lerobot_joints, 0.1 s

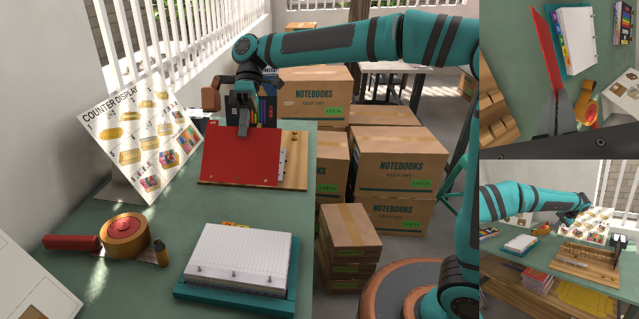R joints 39 5 95 39 97 -23, 609 -260 1016, 20 64 -74, 21 71 67, 1. Base. Camera 669 472 1369, -5 -86 -51, -99 9 -5
{"j1.pos": 38.7, "j2.pos": 4.6, "j3.pos": 94.7, "j4.pos": 39.1, "j5.pos": 96.7, "j6.pos": -22.7, "grip.pos": 1, "forward.pos": 0.0, "left.pos": 0.0, "turn_left.pos": 0.0}

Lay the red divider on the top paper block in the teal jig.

{"j1.pos": 35.7, "j2.pos": 2.7, "j3.pos": 103.2, "j4.pos": 50.6, "j5.pos": 94.3, "j6.pos": -23.7, "grip.pos": 0, "forward.pos": 0.0, "left.pos": 0.1, "turn_left.pos": 0.0}
